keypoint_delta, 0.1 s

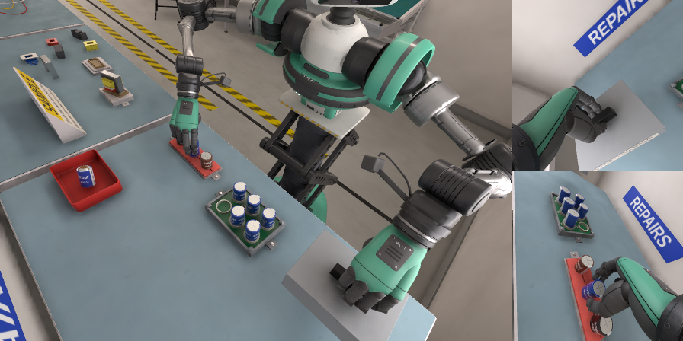R -132 559 590, 0 100 -1, -2 -1 -100, 38, tips 15 20 124, 24 73 125, 7 73 126, -10 40 66, -21 39 59. L 209 445 158, 1 100 0, 72 -1 69, 11, tips 16 -32 124, 21 -58 126, 4 -58 125, -12 -57 122, -28 -54 109. Base. Camera 1453, 8 74 67, 99 -10 0

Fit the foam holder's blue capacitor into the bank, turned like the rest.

R500501500500500493500500508t500503500i500495500m500494500r500500500l500500499 L500499500492501493508500508t501483494i499512496m500504498r500501500l500500500 B500500500
